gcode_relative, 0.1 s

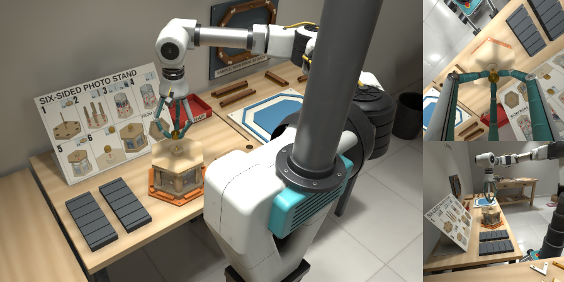R 540 -169 206, 0 0 -100, 96 29 0, 22, tips 0 -17 199, 15 9 199, -16 9 199. Camera -220 324 937, 59 -49 -64, -62 -78 3

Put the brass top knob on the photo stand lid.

G91 G1 X0.0 Y0.0 Z-5.4 A-0.2 B0.1 C1.4 S7.4
